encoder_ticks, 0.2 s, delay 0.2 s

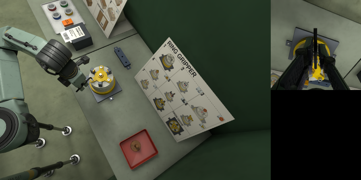R joints -88 95 50 136 -119 -112 98, 487 106 150, 8 4 -100, -44 90 0, 10. Torso joints 616. Base. Camera 537 -190 760, 24 27 -93, 90 -42 11
1051,3130,2614,3597,693,778,3167,10,616,0,0,2048

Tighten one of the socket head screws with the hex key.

1039,3171,2648,3552,652,799,3203,0,615,0,0,2048
